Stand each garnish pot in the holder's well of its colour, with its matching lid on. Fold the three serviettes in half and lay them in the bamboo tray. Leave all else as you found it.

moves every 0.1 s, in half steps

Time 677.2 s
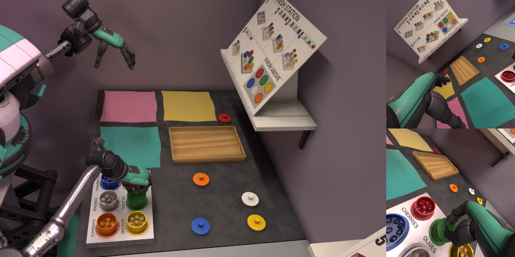C539 R473706415500600500589501545008t514533624i523553625m507559625r490543556l478542551e420669326 L443639494499600501401499488096t515512623i521394624m504394625r487393622l472396602e394644552

R498506500
R498506500
R500506500
R500506500
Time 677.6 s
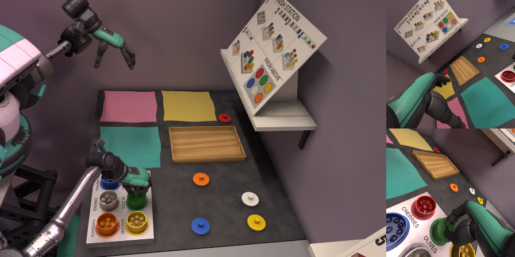C539 R473708415500600500590500545008t514533624i523552625m507559625r490543556l478542551e420670325 L443639494499600501401499488096t515512623i521394624m504394625r487393622l472396602e394644552

R498506500
R498506500t501510497
Rt501512497m499492497
Rt501513497i499497499
Rt501514496m499491496
R500506500m500491496
Rt501513496
R500508500
hold
R498510500
hold
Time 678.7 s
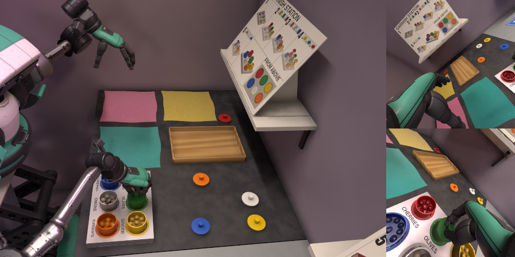C539 R473708416500600500590500545007t515533624i523552625m506559624r490543556l478542551e420670325 L443638494499600501401499488096t515512623i521394624m504394625r487393622l472396602e394644552

R500512500
R500514500
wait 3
R500510500
R500508500
R500504500
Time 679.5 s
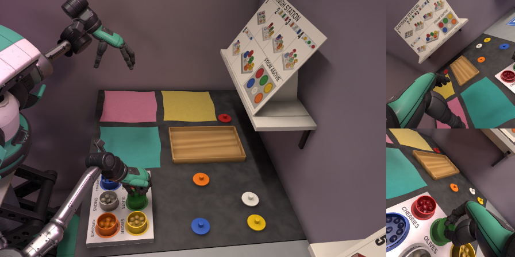C539 R473708416500600500590500545007t515533624i523552625m506559624r490543556l478542551e420670326 L443639494499600501401499488096t515512623i521394624m504394625r487393622l472396602e394644552

R498502500
R498500500
R500496500
R500494500
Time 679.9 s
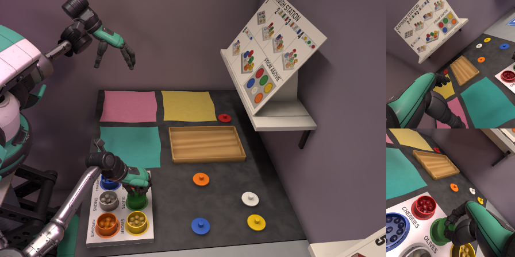C539 R473708416500600499590501545007t515533624i523552625m506559625r490543556l478542551e420670326 L443639494499600501401499488096t515512623i521394624m504394625r487393622l472396602e394644552

R500492500t500509497i500499499m499493497
hold
hold
Ri500499500m500493497
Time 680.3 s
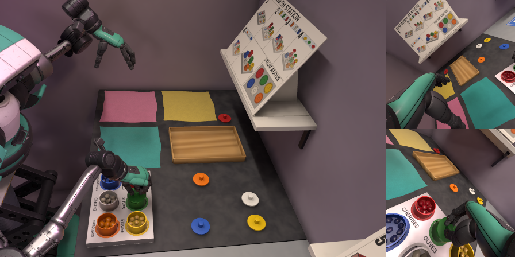C539 R473707416500600500590501545007t515533624i523553625m505559625r490543556l478542551e420670326 L443638494499600501401499488096t515512623i521394624m504394625r487393622l472396602e394644552

hold
hold
R500502500
R498504500
